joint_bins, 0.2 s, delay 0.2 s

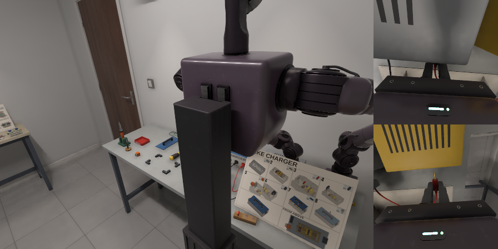R joints 75 47 -124 91 -42 -13 -51, 421 -271 872, 6 1 -100, 6 -100 0, 12. L joints 31 -5 -59 51 -49 -62 -75, 415 -81 829, 5 0 -100, 6 -100 0, 12. Torso joints 924. Base. Camera -483 -362 1586, 61 68 -41, 72 -69 -9

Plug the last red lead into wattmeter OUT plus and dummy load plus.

128 128 128 127 128 128 128 0 131 126 128 122 129 130 125 0 128 128 128 128
